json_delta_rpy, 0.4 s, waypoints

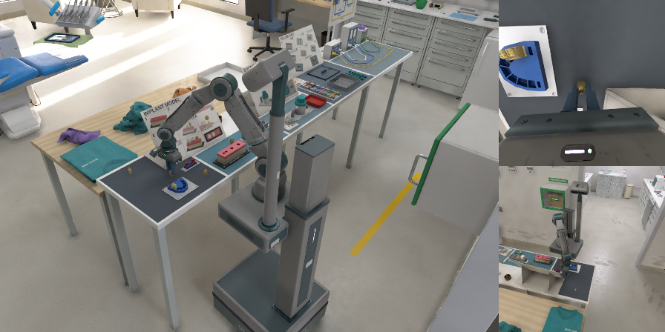R 483 235 26, 0 0 -100, 99 15 0, 14. Base. Camera -815 1036 1179, 56 -57 -60, -70 -71 3

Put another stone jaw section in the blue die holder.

{"arm": {"position": {"x": -4.1, "y": 1.8, "z": 48.3}, "rotation": {"roll": 0.0, "pitch": 0.0, "yaw": -2.0}, "grip": 0.00}}
